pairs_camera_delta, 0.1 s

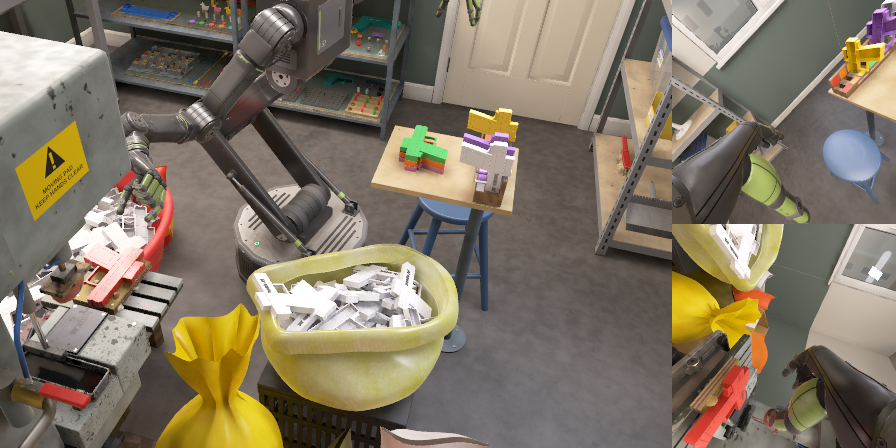R -441 -24 1307, -29 86 -41, 95 23 -20, 34, tips 15 13 125, 15 81 126, 6 44 74, -10 40 66, -21 39 60. L 382 -655 1890, -4 76 65, -88 -34 34, 96, tips 15 12 123, 21 -106 124, 4 -106 125, -13 -107 122, -28 -104 102. Base. Camera 975, 4 -76 -65

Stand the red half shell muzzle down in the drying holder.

R: position x=+0 y=+2 z=+1 rotation rx=-0.3 ry=-0.1 rz=+0.1 grip=+1 thumb thumb_x=+0 thumb_y=+0 thumb_z=+0 index index_x=+0 index_y=+0 index_z=+0 middle middle_x=+0 middle_y=+0 middle_z=+0 ring ring_x=+0 ring_y=+0 ring_z=+0 little little_x=+0 little_y=+0 little_z=+0 | L: position x=+0 y=+0 z=+0 | base forward=+0 left=+0 turn_left=+0.0
